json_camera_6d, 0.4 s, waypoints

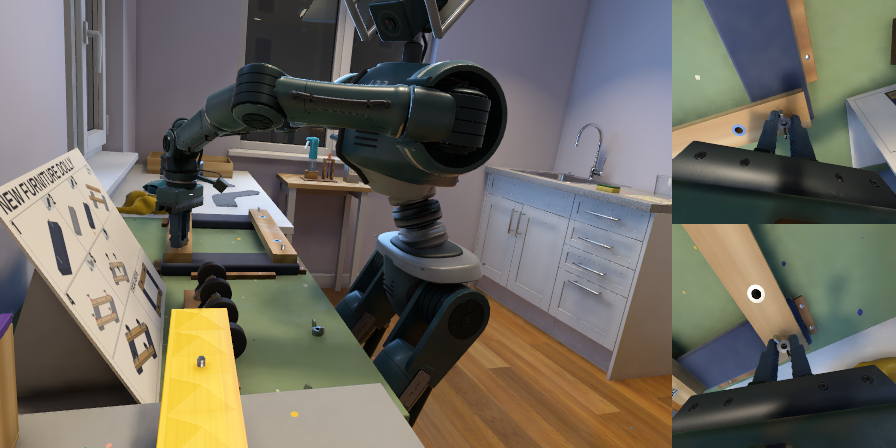R -457 -69 1355, -11 97 24, -99 -9 -7, 17. L -340 36 997, -11 97 23, -23 20 -95, 17. Base. Camera 370, 11 -97 -23
{"right": {"position": [-0.457, -0.069, 1.355], "rotation": [0.044, 0.242, -0.969, -0.993, -0.095, -0.068], "gripper": 0.017}, "left": {"position": [-0.340, 0.036, 0.997], "rotation": [0.967, 0.155, -0.201, -0.230, 0.198, -0.953], "gripper": 0.017}, "base": [0.000, 0.000, 0.000]}

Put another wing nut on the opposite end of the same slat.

{"right": {"position": [-0.457, -0.067, 1.351], "rotation": [0.044, 0.242, -0.969, -0.993, -0.095, -0.068], "gripper": 0.012}, "left": {"position": [-0.342, 0.035, 0.997], "rotation": [0.967, 0.162, -0.199, -0.229, 0.196, -0.954], "gripper": 0.012}, "base": [0.000, 0.000, 0.000]}
